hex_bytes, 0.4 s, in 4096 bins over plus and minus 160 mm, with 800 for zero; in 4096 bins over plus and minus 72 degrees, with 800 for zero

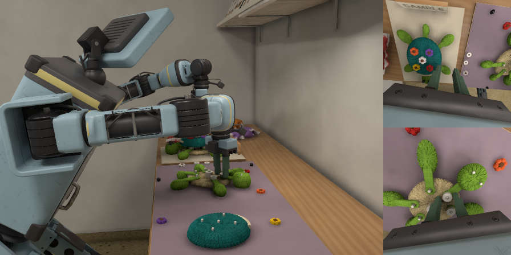R 90 385 1147, 1 100 -1, 60 -1 -80, 30. L 37 248 1483, 0 100 -1, -5 -1 -100, 28. Base. Camera 440, -1 19 98, 100 3 0

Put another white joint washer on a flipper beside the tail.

7C68C46EB800800800BB1800800800800800800BEE800800800
